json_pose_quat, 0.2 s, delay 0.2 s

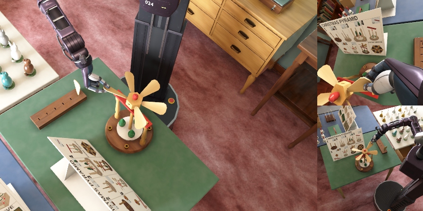R 495 -76 314, -10 91 -40, 57 -28 -77, 0, tips 12 33 105, 20 45 105, 6 45 106, -8 35 50, -18 34 46. Base. Camera 1077 160 1284, -51 -2 -86, -27 95 14
{"arm": {"position": [0.495, -0.076, 0.314], "rotation": [0.533, -0.789, -0.277, -0.127], "gripper": 0.000, "thumb": [0.012, 0.033, 0.105], "index": [0.020, 0.045, 0.105], "middle": [0.006, 0.045, 0.106], "ring": [-0.008, 0.035, 0.050], "little": [-0.018, 0.034, 0.046]}, "base": [0.000, 0.000, 0.000]}

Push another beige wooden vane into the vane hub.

{"arm": {"position": [0.450, -0.066, 0.315], "rotation": [0.481, -0.850, -0.174, -0.126], "thumb": [0.012, 0.039, 0.103], "index": [0.020, 0.043, 0.104], "middle": [0.005, 0.041, 0.103], "little": [-0.017, 0.034, 0.046]}}
